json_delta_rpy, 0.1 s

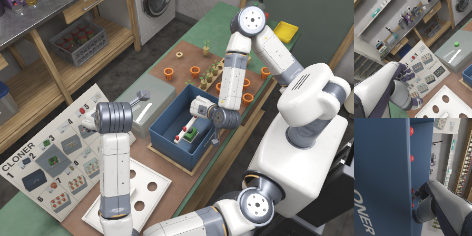R 413 -96 127, 25 -69 -68, 94 34 0, 8, tips 16 30 124, 16 63 125, 7 44 69, -10 42 61, -22 41 55. L 520 280 337, 0 0 -100, -99 17 0, 59, tips 15 -10 124, 21 -85 126, 4 -84 125, -12 -85 122, -27 -87 109. Base. Camera 105 510 1022, 33 -46 -82, -82 -58 -1

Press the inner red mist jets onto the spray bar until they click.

{"right": {"position": {"x": 0.0, "y": 0.1, "z": 5.3}, "grip": 0.11, "middle": {"middle_x": 0.0, "middle_y": -0.1, "middle_z": 1.0}}}
